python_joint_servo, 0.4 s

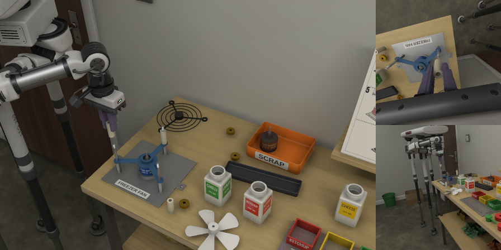R joints 112 100 -68 135 113 -98 -40, 473 -209 193, 0 0 -100, -92 40 0, 17. Torso joints 647. Base. Camera 883 -1124 998, -15 75 -64, 99 16 -5
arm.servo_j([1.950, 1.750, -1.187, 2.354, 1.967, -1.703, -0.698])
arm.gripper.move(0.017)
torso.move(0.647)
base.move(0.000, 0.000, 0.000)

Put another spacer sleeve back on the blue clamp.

arm.servo_j([1.950, 1.736, -1.208, 2.364, 1.944, -1.695, -0.695])
arm.gripper.move(0.011)
